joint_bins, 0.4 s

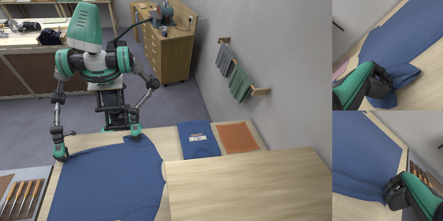R joints 22 28 -20 90 19 -62 21, 563 -253 15, 1 -1 -100, 100 -1 1, 1, tips 17 41 122, 22 57 124, 4 57 124, -12 54 122, -28 56 109. L joints 6 41 -24 113 17 -63 36, 460 224 15, 1 0 -100, -100 2 -1, 0, tips 16 -43 121, 21 -57 125, 5 -54 123, -12 -53 122, -27 -55 109. Torso joints 292. Base. Camera 1129 353 1126, -63 10 -77, 13 99 2

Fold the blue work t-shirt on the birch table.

125 132 131 142 132 114 131 0 128 129 128 127 127 128 128 126 128 128 126 128 128 127 128 125 134 133 141 135 116 129 0 128 128 128 128 129 127 128 129 128 128 128 128 128 128 128 128 128 128 128
